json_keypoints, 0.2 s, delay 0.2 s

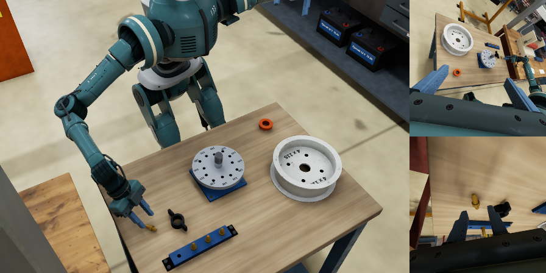R 458 -524 50, 51 22 -83, -38 92 1, 38. L 326 237 428, 49 -64 -59, -49 -76 43, 110. Base. Camera 1050 -805 1137, -50 44 -75, 66 75 0
{"right": {"points": [396.4, -550.1, 150.1, 468.7, -551.1, 50.0, 446.5, -497.3, 50.3]}, "left": {"points": [267.8, 314.2, 499.1, 294.5, 187.5, 456.0, 358.0, 286.4, 400.5]}, "base": [0.0, 0.0, 0.000]}

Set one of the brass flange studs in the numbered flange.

{"right": {"points": [395.5, -549.3, 125.2, 466.0, -547.6, 25.5, 450.0, -504.2, 25.6]}, "left": {"points": [267.7, 314.2, 499.1, 294.5, 187.4, 456.1, 358.0, 286.4, 400.6]}}
